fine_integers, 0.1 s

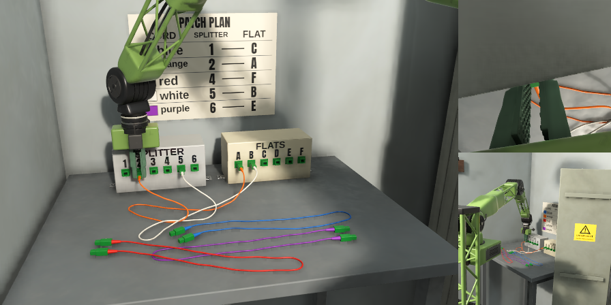R 1083 72 51, 0 0 -100, -52 -85 0, 11. Base. Camera 213 545 444, 71 -63 -32, -67 -74 -1
108265,7185,5106,30205,-8508,-27,1061,0,0,0

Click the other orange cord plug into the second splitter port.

109132,6628,5211,30203,-8516,64,0,-1,-2,3
